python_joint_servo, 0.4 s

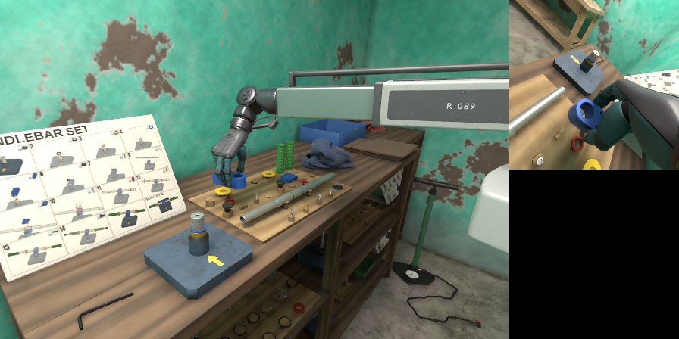R joints -25 85 222 37 -85 -90, 627 394 109, 0 -1 -100, -38 93 -1, 38, tips 15 19 122, 24 72 123, 7 72 123, -8 28 64, -17 31 56. Torso joints 687. Base. Camera -53 769 433, 78 -51 -36, -55 -84 2
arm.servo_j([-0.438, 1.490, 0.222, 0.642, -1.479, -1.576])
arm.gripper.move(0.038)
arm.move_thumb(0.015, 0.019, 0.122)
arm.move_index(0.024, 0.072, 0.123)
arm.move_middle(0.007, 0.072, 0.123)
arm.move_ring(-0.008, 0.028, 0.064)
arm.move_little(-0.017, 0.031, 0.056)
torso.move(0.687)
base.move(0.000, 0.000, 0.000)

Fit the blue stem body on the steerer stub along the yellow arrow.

arm.servo_j([-0.580, 1.530, 0.202, 0.636, -1.403, -1.411])
arm.gripper.move(0.024)
arm.move_thumb(0.018, 0.050, 0.112)
arm.move_index(0.022, 0.054, 0.119)
arm.move_middle(0.006, 0.056, 0.118)
arm.move_ring(-0.008, 0.028, 0.063)
arm.move_little(-0.017, 0.031, 0.057)
